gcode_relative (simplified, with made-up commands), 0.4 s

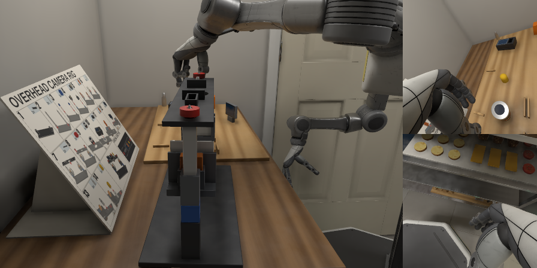R 299 -20 556, -62 1 -78, 73 36 -58, 104, tips 9 -10 133, 25 112 135, 7 113 135, -11 113 131. L 516 477 1004, -1 0 -100, -99 16 1, 37, tips 14 -24 134, 25 -77 135, 7 -77 135, -11 -44 71. Base. Camera 7 1220 1177, 51 -79 -33, -84 -54 0

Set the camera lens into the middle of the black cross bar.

T2 G91 G1 X25.0 Y-28.3 Z-71.3 A0.1 B0.0 C7.1 S36.8
